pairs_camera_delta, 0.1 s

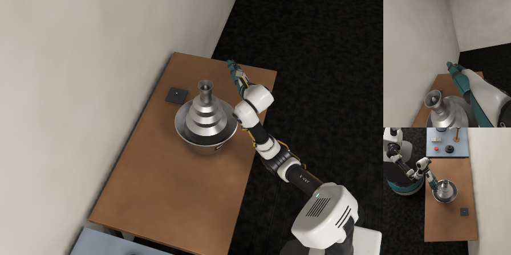R 105 -160 1412, -72 11 68, 37 -77 52, 30, tips 56 104 74, 27 144 97, 4 153 103, -18 145 98, -39 122 86. Base. Camera 1397, -4 -61 -79

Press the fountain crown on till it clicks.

position x=-9 y=+3 z=+8 rotation rx=+1.9 ry=+5.2 rz=-6.3 grip=+1 thumb thumb_x=+0 thumb_y=+0 thumb_z=+0 index index_x=+0 index_y=+0 index_z=+0 middle middle_x=+0 middle_y=+0 middle_z=+0 ring ring_x=+0 ring_y=+1 ring_z=-1 little little_x=+0 little_y=+1 little_z=-1 | base forward=+0 left=+0 turn_left=+0.0
